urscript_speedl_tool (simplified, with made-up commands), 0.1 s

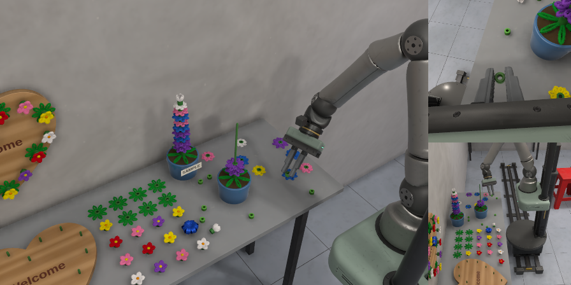R 230 950 952, -45 71 -54, -77 0 64, 15. Camera 1050, 1 66 75, 100 -1 0

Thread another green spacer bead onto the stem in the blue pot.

speedl(in_tool([0.179, 0.057, -0.118, -0.05, 0.02, 0.06]), a=5)
rq_move(232)
